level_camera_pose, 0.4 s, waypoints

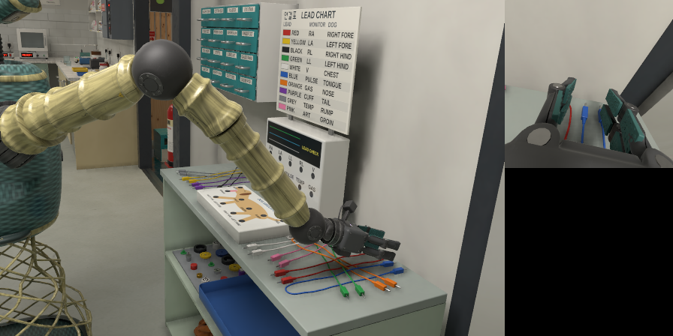R 354 506 1056, 90 32 30, 32 0 -95, 54. Base. Camera 1328, 1 29 96, 100 -4 0
R589626514590532530532500405054 B500500500

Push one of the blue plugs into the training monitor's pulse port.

R589627514589533533535500406024
